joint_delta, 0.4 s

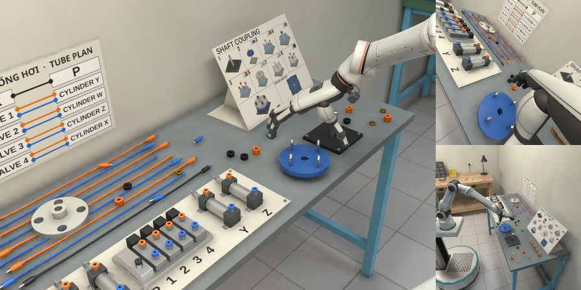R joints 11 26 97 31 50 -95, 691 2 104, -2 0 -100, 75 67 -1, 136, tips 22 -38 162, 30 170 162, 5 171 163, -18 172 158, -40 167 130. Torso joints 516. Base. Camera -198 771 880, 73 -39 -56, -50 -87 -4

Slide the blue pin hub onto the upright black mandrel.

R497508505528480483500t500500500m500500500r500500500l500501499 B500500500
